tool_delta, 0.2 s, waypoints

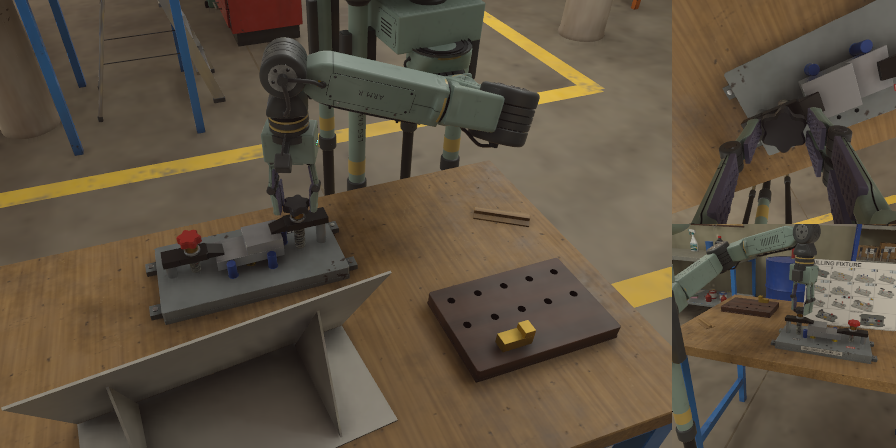R -84 594 768, 0 100 0, -100 0 10, 48. Base. Camera 731, -2 65 76, 100 2 0

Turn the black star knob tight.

R501500500500500609489 B500500500
